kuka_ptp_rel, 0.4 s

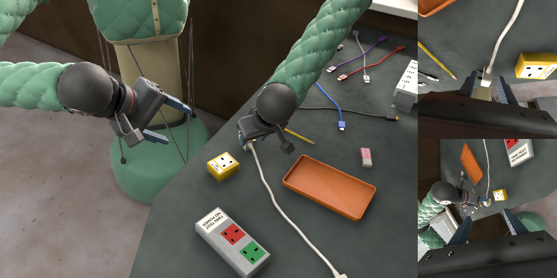R joints 82 28 -70 84 117 -79 34, 843 38 239, -24 66 -71, 24 -67 -71, 70. L joints 104 43 -120 96 121 -84 54, 736 243 55, -44 -9 -89, 19 -98 1, 45. Torso joints 585. Camera 1445 14 769, -71 11 -69, 18 98 -3

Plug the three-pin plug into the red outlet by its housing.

L: PTP_REL {A1 -0.89, A2 0.20, A3 -0.32, A4 0.96, A5 -0.84, A6 1.29, A7 0.54}
